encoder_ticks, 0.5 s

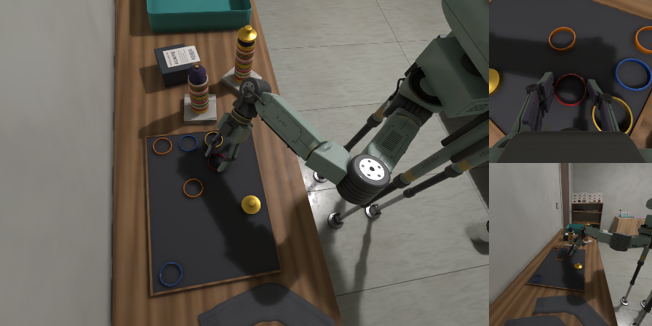R joints -43 102 92 109 119 94 85, 815 9 32, 50 41 -76, 53 -84 -11, 58. Torso joints 560. Base. Camera 881 383 841, -17 -39 -91, -98 20 9
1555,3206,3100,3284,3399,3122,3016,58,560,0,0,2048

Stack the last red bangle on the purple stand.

1560,3247,3025,3270,3346,3139,3088,57,559,0,0,2048
